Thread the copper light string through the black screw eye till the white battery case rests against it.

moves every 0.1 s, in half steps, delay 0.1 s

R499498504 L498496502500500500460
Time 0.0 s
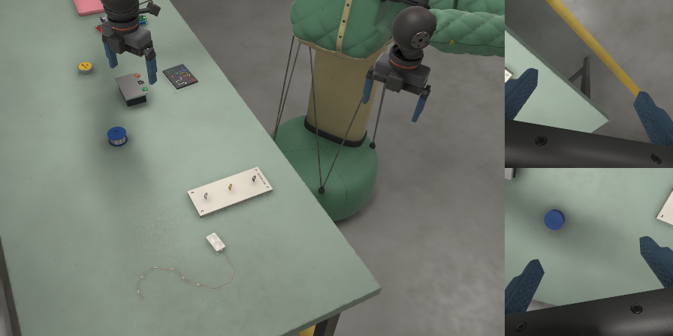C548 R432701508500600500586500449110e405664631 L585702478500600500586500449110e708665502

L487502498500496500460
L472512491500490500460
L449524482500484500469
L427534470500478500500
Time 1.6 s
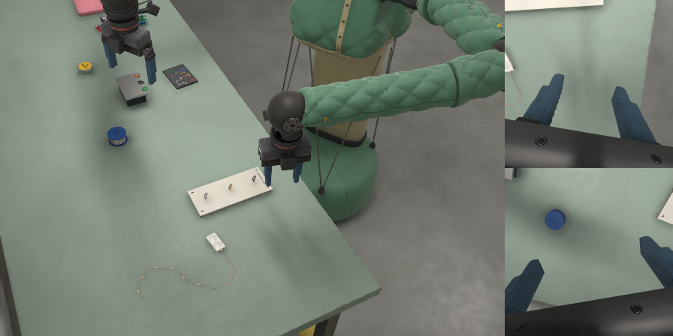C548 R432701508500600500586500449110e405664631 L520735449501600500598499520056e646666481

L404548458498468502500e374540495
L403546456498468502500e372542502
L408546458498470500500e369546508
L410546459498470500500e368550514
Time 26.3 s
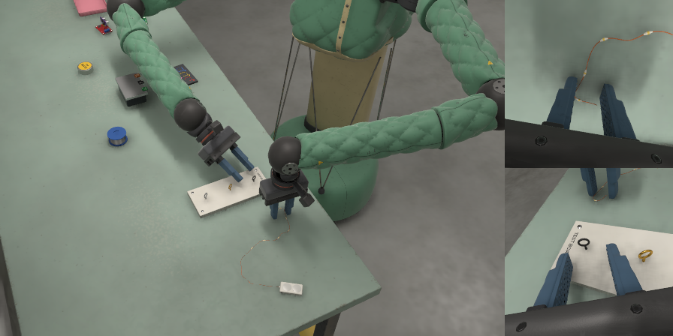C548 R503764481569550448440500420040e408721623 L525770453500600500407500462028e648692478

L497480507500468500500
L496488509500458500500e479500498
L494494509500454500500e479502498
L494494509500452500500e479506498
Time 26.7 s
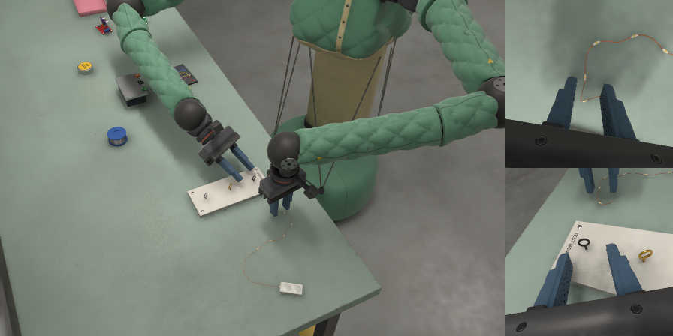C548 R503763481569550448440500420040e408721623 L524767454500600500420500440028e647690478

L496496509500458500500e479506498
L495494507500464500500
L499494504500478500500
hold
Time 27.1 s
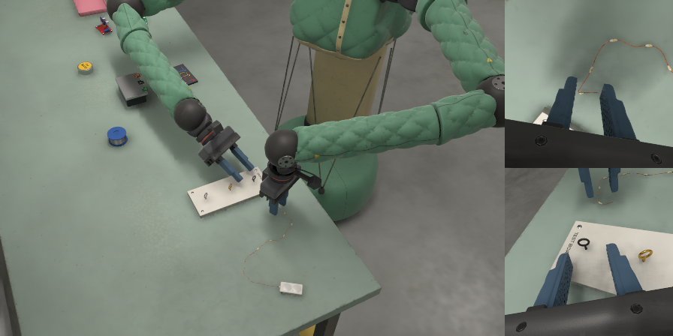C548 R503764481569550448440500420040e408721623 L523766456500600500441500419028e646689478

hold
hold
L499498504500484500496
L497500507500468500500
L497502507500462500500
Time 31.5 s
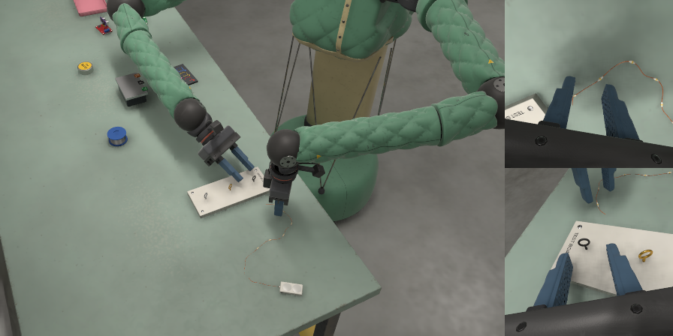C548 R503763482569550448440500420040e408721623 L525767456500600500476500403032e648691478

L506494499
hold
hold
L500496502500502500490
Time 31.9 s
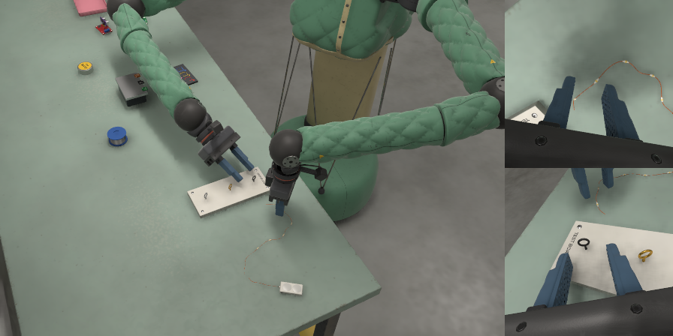C548 R503764481569550448440500420040e408721623 L526767456500600500468500405032e649691478

L499498504500514500500
Re507514493 L497500507498528500500e483502497
L497500507498534500500
L497498507500536500500
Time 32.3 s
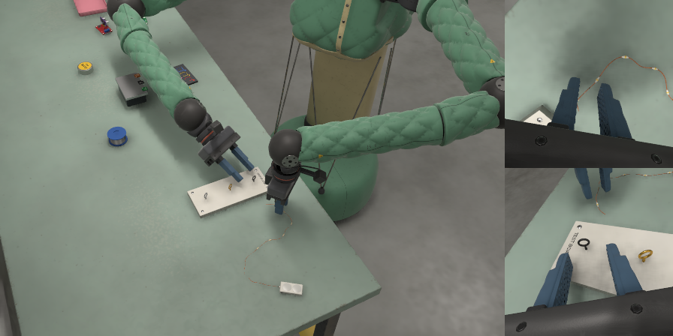C548 R503763481569550448440500420040e408722623 L525767456500600500456500410022e649690478

L498502509500536500500
L497502507500534500500
L497500507500534500500
L499498506500530500500
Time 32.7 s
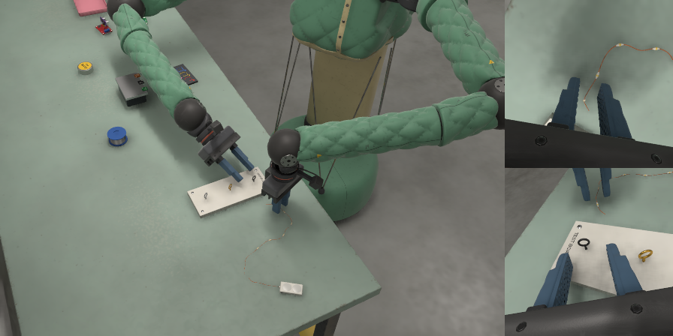C548 R503763481569550448440500420040e408722623 L525768457500600500434500425022e648691478

L499498504500518500500
hold
L500496502
hold
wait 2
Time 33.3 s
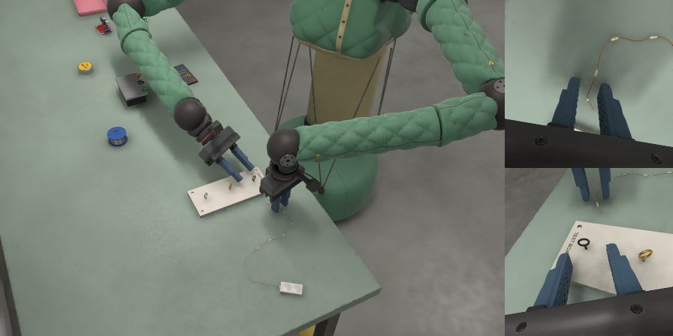C548 R503763481569550448440500420040e408722623 L524768458500600500426500433022e648692478

L500496502500500500478
hold
hold
hold
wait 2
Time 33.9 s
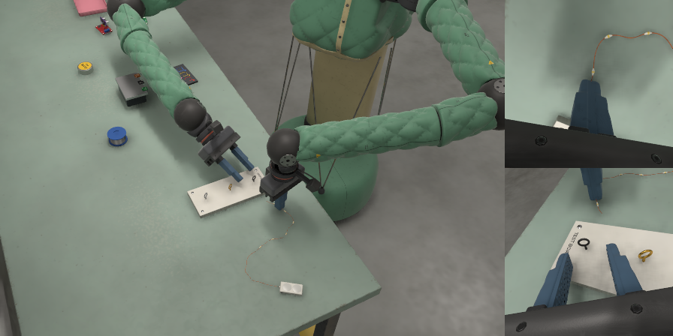C548 R503763481569550448440500420040e408722623 L524768458500600500426500433000e648691478

hold
hold
L500498502498500500513
Le485502499
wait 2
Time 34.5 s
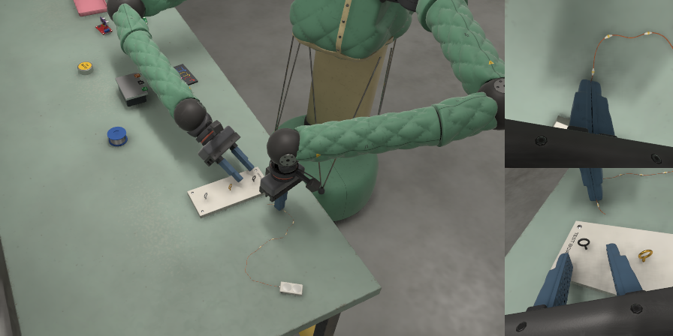C548 R503763481569550448440500420040e408722623 L524768458500600499426499433009e648691478

hold
L500500502
L500502502
L500502502
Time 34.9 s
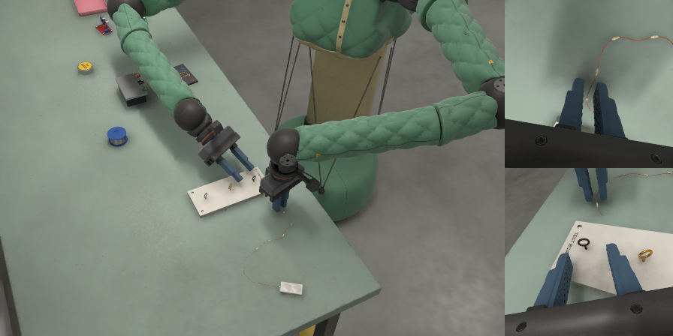C548 R503764481569550448440500420040e408722623 L524768458500600499426499433013e648691478

L500500502
hold
L502498502
hold
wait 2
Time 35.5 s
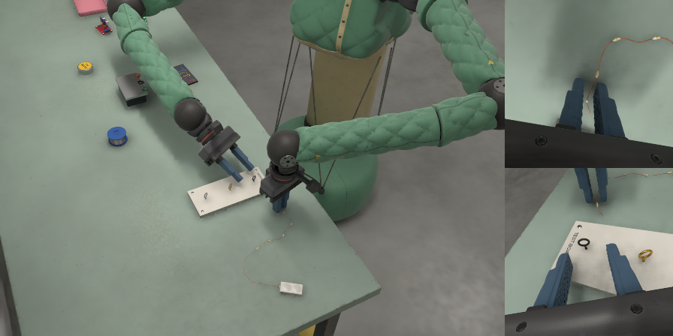C548 R503763481569550448440500420040e408722623 L524769458500600499426499433013e648691478

L500496502500500500487
hold
hold
hold
hold
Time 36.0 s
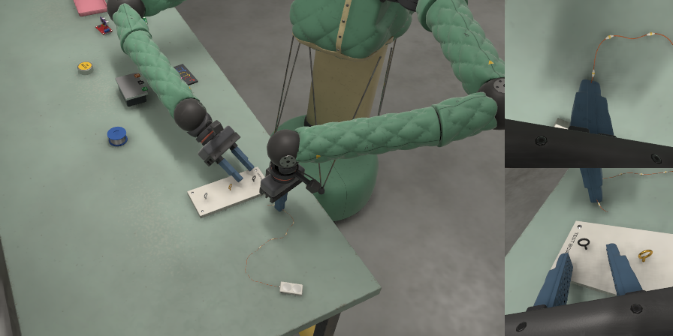C548 R503763481569550448440500420040e408722623 L524769458500600499426500433000e648691478

hold
L500482502
L499466504
L499458515506500507500
L498462529513502516500
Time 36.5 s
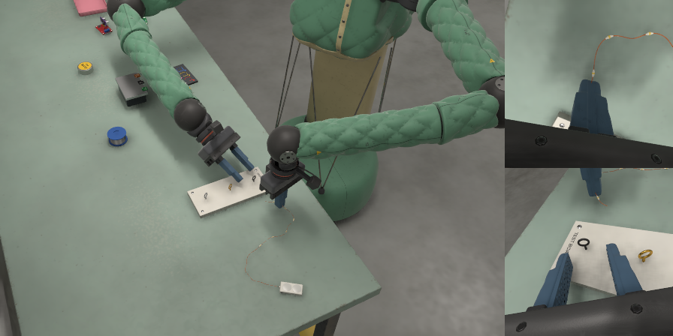C548 R503764481569550448440500420040e408722623 L524765458499600500426499433000e648690478

L498478541521504524500e533526501
R502498502 L495496548524504528500e536540505
L491508545519502523500e523536503
L485510538513502516500
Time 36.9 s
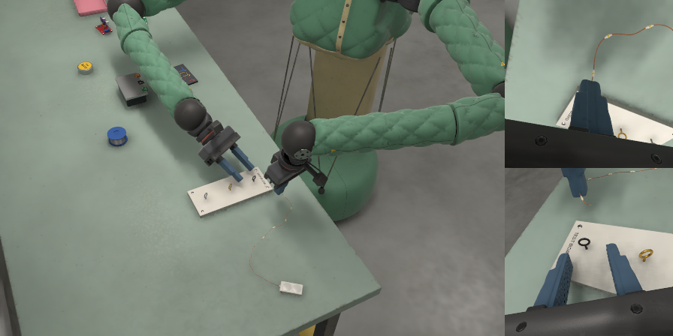C548 R503764482569550448440500420040e408722623 L523762467482597514425496434000e657693479

L481508528
R498494502 L481504518
L488502511
hold
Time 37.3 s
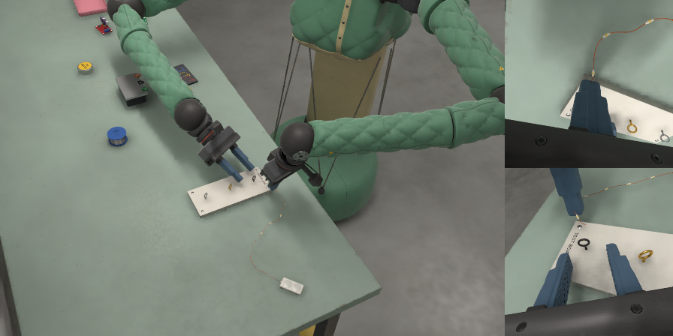C548 R503763481569550448440500420040e408722623 L519764472478596518424495435000e657697479

hold
R502498502
R502498502500502500490 L501498504
L499498504496508499500
R502498502 L495500505491514498500
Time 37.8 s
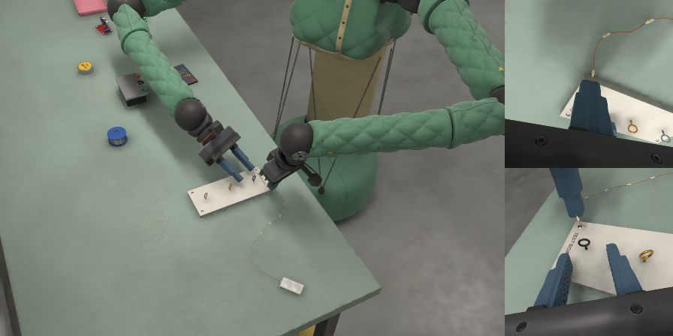C548 R503764481569550448440500420040e408722623 L519764472478596519424495435000e656697479

R504498499 L493500507491518496500
R504500499 L494502509491520496500
R504498499 L495500507491518496500
R504498501 L495500507491516496500
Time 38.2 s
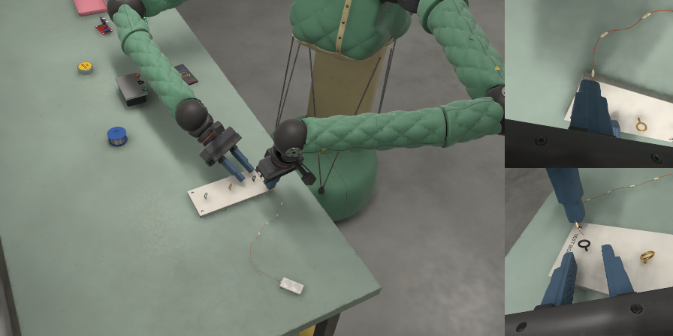C548 R504764481569550448440500420030e409722622 L518765473482597515417494445000e653696479

L497498505494510499500
hold
hold
hold
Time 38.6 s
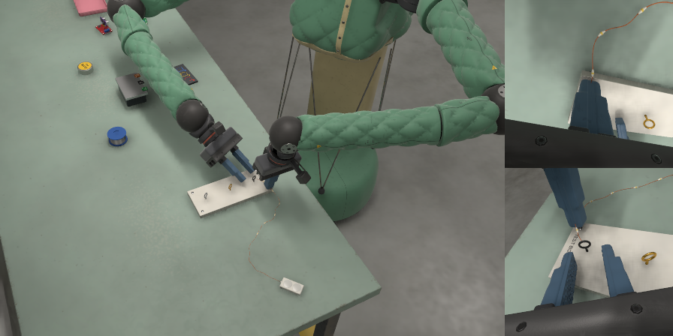C548 R504764481569550448440500420030e409722622 L517765474485598512413492452000e651696478

R502498500500500500494 L496494503
R504498497498502498500 L491490506
L487490507500498500500
R504496499 L485494507502496502500
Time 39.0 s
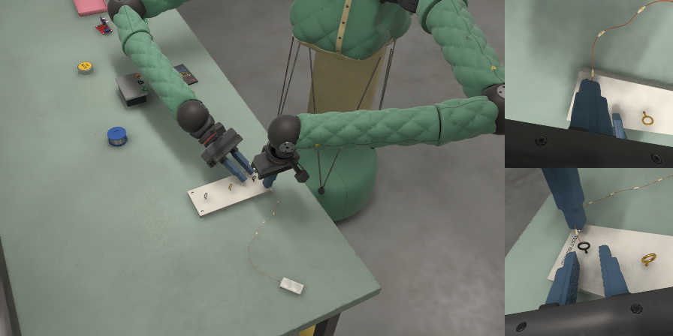C548 R505764480569549447439500421024e409722621 L516764474485598512413492452000e650696478

R504496499500500498500 L485496507505496503500e479504498
R506498499498502498500 L485496507505496503500e479504498
R504498499498502498500e507514494 L484496509505494505500e479514498
R504498499e509516492 L484500511
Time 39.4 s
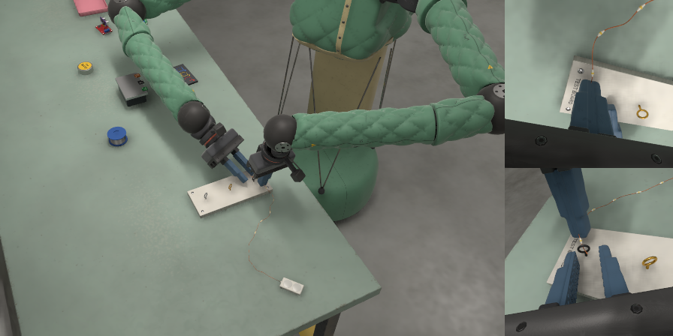C548 R506764480569548446438500421024e409723621 L513764475482597515414492449000e648695478

Re509516492 L489500508503498504500
L497500505
hold
hold
